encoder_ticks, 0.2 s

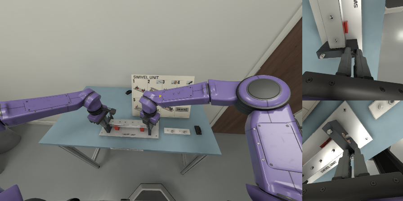R joints 117 12 61 99 94 77 84, 441 11 961, 0 0 -100, -52 -85 0, 12. L joints 134 58 38 116 81 83 -87, 450 278 962, 0 0 -100, -95 31 0, 12. Torso joints 763. Base. Camera 130 1 1481, 71 1 -71, 1 -100 0
3381,2181,2740,3172,3113,2928,3005,12,3570,2713,2483,3372,2967,2990,1062,12,763,0,0,2048

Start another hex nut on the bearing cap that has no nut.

3385,2184,2736,3178,3117,2922,3422,0,3580,2705,2468,3371,2979,2978,665,0,763,0,0,2048
